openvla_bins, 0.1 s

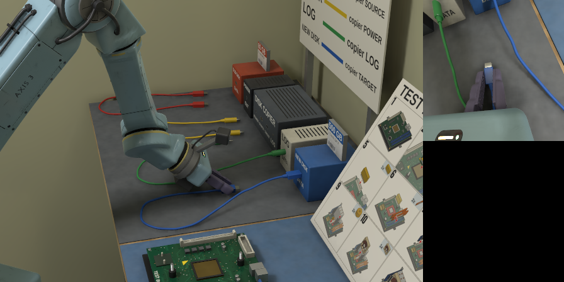R 28 89 1325, 77 51 38, 13 46 -88, 14. Camera 723, -1 -88 -47

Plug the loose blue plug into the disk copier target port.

128 124 126 128 128 128 0
